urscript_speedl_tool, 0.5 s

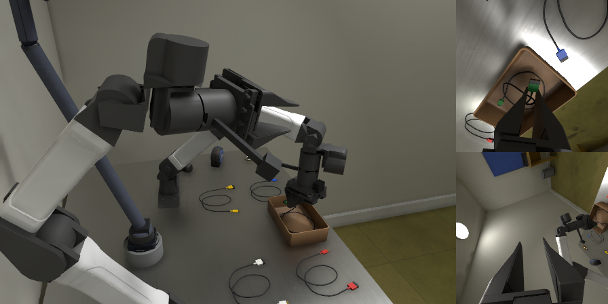R 92 201 500, 78 17 60, -20 98 -1, 40. L 196 631 878, -1 100 -3, 74 3 67, 16. Camera 1484, 0 46 89, 100 -1 0

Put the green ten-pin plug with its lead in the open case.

speedl(in_tool([0.000, 0.000, 0.000, 0.00, 0.00, 0.00]), a=5) # right
rq_move(119) # right
speedl(in_tool([-0.004, -0.013, 0.068, 0.03, 0.04, -0.02]), a=5) # left
rq_move(235) # left
